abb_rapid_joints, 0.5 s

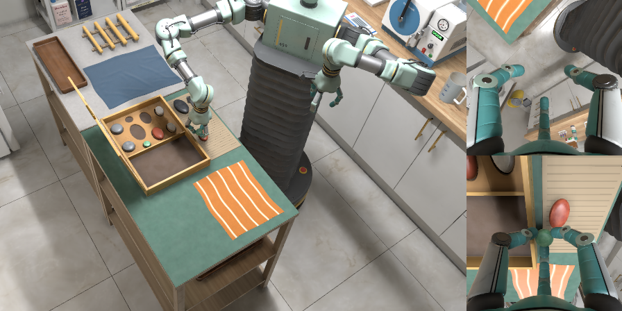R joints 80 46 -107 108 -129 85 102, 443 -241 86, -2 -3 -100, -49 87 -2, 26, tips 0 -20 146, 18 10 146, -19 11 146. L joints 118 46 -87 125 -102 120 -90, 358 193 422, 0 0 -100, -64 -77 0, 73, tips 0 45 146, 39 -22 146, -39 -22 146. Torso joints 497. Base. Camera 1543 291 1604, -56 -19 -81, -42 90 9
T_ROB_R: MoveAbsJ [80.3,45.7,-106.9,108.0,-129.2,85.1,101.7], vmax, fine, tool0;
T_ROB_R: g_MoveTo 26.2;
T_ROB_R: Set_thumb [0.0,-20.5,146.1];
T_ROB_R: Set_index [17.6,10.4,146.0];
T_ROB_R: Set_middle [-19.3,11.4,146.1];
T_ROB_L: MoveAbsJ [117.7,46.2,-87.4,124.8,-102.3,120.0,-89.6], vmax, fine, tool0;
T_ROB_L: g_MoveTo 73.1;
T_ROB_L: Set_thumb [0.0,44.7,146.5];
T_ROB_L: Set_index [38.7,-22.0,146.1];
T_ROB_L: Set_middle [-38.7,-22.0,146.1];
Set_torso [497.2];
Set_base [0.0,0.0,0.0];

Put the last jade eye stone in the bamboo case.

T_ROB_R: MoveAbsJ [83.4,56.4,-109.3,97.5,-124.0,84.6,80.0], vmax, fine, tool0;
T_ROB_R: g_MoveTo 11.4;
T_ROB_R: Set_thumb [0.0,-14.6,143.0];
T_ROB_R: Set_index [10.6,6.1,142.5];
T_ROB_R: Set_middle [-11.3,5.4,142.1];
T_ROB_L: g_MoveTo 73.7;
T_ROB_L: Set_thumb [0.0,45.0,146.5];
T_ROB_L: Set_index [39.1,-22.1,146.1];
T_ROB_L: Set_middle [-39.1,-22.1,146.1];
Set_base [0.1,-0.1,0.0];
